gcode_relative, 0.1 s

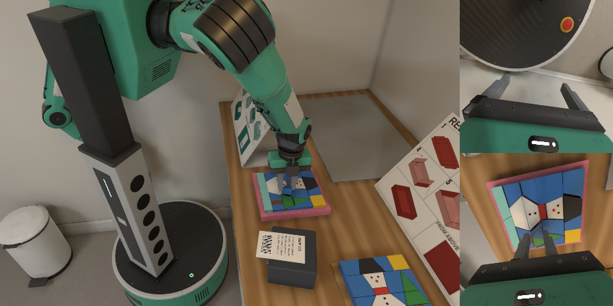R 41 -575 934, 0 1 -100, 61 -79 -1, 28. L 84 241 467, -1 0 -100, -64 77 0, 110. Base. Camera -573 -806 1593, 63 44 -63, 54 -84 -5

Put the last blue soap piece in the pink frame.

T1 G91 G1 X0.7 Y0.7 Z-2.0 A-0.2 B-0.1 C0.2 S21.5
